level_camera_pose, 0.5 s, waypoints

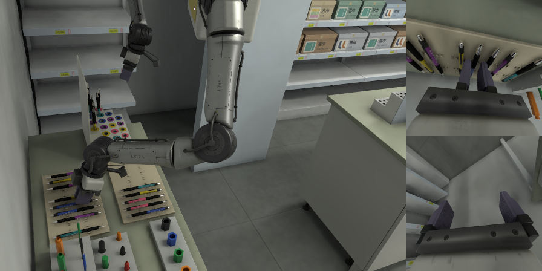R -230 728 1389, -31 95 0, -1 0 -100, 94. L -259 835 769, -32 94 -13, 39 0 -92, 17. Base. Camera 871, 7 59 80, 99 -12 0
R443682597469595500499500400094 L435709442468594487539500408017 B500500500

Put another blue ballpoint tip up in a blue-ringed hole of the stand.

L435711442468594487539501408000
